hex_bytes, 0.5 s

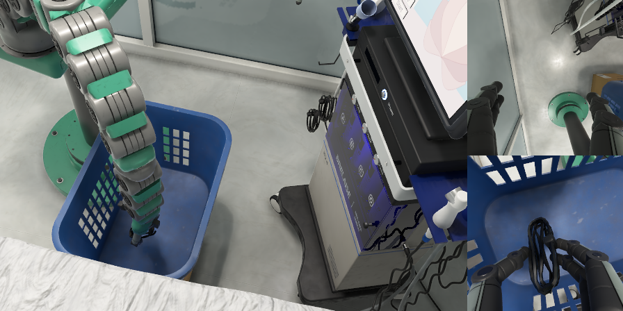R -194 1362 651, -9 99 13, 42 -8 91, 34, tips 0 -32 145, 12 23 147, -12 14 145. L 279 975 1334, 0 100 0, -32 0 -95, 126, tips 0 75 145, 12 -74 147, -12 -74 147. Camera 1779, 4 82 57, 100 -5 0

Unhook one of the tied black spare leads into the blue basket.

75B72BB3A7A88987B6DA08007B881180085C81580080280C7FD7FC800800800800000800800800800800800800800800
